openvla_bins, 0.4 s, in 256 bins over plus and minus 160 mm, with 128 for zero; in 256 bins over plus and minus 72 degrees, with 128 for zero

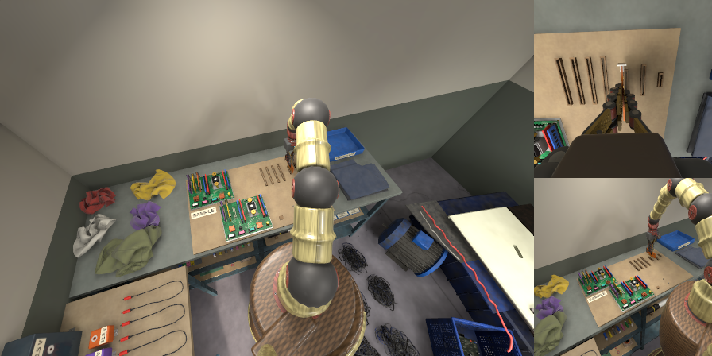R 143 -106 1220, 0 58 81, 95 -26 18, 2. Base. Camera 1045, 0 -58 -81

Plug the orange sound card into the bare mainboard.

78 153 84 128 128 129 0 128 128 128
